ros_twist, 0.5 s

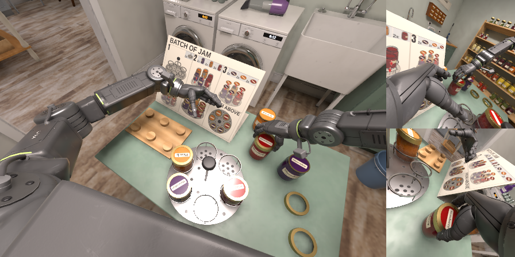R 474 -131 101, 0 -1 -100, 51 86 -1, 65, tips 13 3 105, 18 80 106, 3 81 105, -11 76 102, -23 74 92. L 482 88 191, -62 -71 -34, -75 66 -1, 81, tips 12 11 103, 18 -85 105, 3 -89 106, -11 -91 102, -23 -88 86. Base. Camera 121 24 600, 54 17 -82, 30 -95 0

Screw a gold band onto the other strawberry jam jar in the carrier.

right_twist: {linear: {x: 0.003, y: 0.001, z: 0.000}, angular: {x: -0.01, y: -0.01, z: -0.98}}
right_gripper: {position: 0.050}
right_thumb: {thumb_x: 0.000, thumb_y: 0.000, thumb_z: 0.000}
right_index: {index_x: 0.000, index_y: 0.000, index_z: 0.000}
right_middle: {middle_x: 0.000, middle_y: 0.000, middle_z: 0.000}
right_ring: {ring_x: 0.000, ring_y: 0.000, ring_z: 0.000}
right_little: {little_x: 0.000, little_y: 0.000, little_z: 0.000}
left_twist: {linear: {x: 0.000, y: -0.002, z: 0.000}, angular: {x: 0.00, y: 0.00, z: 0.00}}
left_gripper: {position: 0.081}
left_thumb: {thumb_x: 0.000, thumb_y: 0.000, thumb_z: 0.000}
left_index: {index_x: 0.000, index_y: 0.000, index_z: 0.000}
left_middle: {middle_x: 0.000, middle_y: 0.000, middle_z: 0.000}
left_ring: {ring_x: 0.000, ring_y: 0.000, ring_z: 0.000}
left_little: {little_x: 0.000, little_y: 0.000, little_z: 0.000}
cmd_vel: {linear: {x: 0.000, y: 0.000}, angular: {z: 0.000}}
